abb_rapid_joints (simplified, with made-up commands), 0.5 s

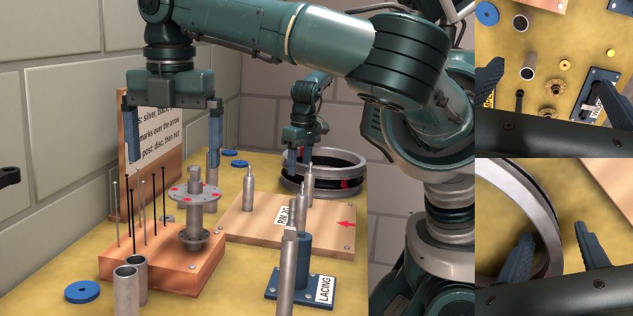R joints 104 58 -115 136 -95 76 -71, 314 -203 71, 0 0 -100, 53 85 0, 48. L joints 142 67 -129 92 -69 100 -68, 421 420 266, -3 -2 -100, -100 -2 3, 110. Torso joints 448. Base. Camera 176 1013 456, 24 -93 -29, -96 -26 4
T_ROB_R: MoveAbsJ [103.7,57.6,-114.8,135.6,-94.5,75.5,-70.9], v10, fine, tool0;
T_ROB_R: g_MoveTo 48.3;
T_ROB_L: MoveAbsJ [141.9,66.7,-129.3,91.9,-69.4,100.5,-68.5], v10, fine, tool0;
T_ROB_L: g_MoveTo 110.0;
Set_torso [448.2];
Set_base [0.0,0.0,0.0];

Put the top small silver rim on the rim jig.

T_ROB_R: g_MoveTo 0.4;
Set_base [-0.1,0.0,0.0];
